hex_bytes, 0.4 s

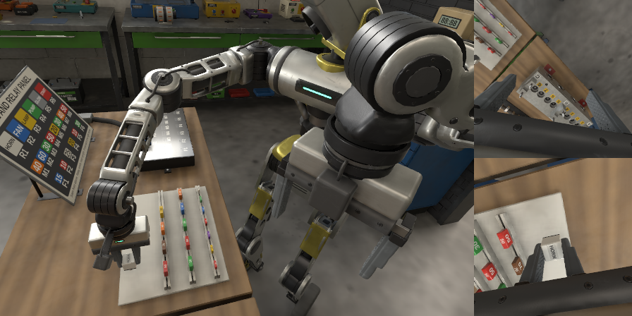R -207 589 339, 0 100 0, -96 0 -27, 27. L 123 267 198, 0 100 0, 75 0 -66, 110. Base. Camera 634, 5 62 78, 100 -8 0

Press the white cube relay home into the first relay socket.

37377D660800800800D88800800800800800800000800800800
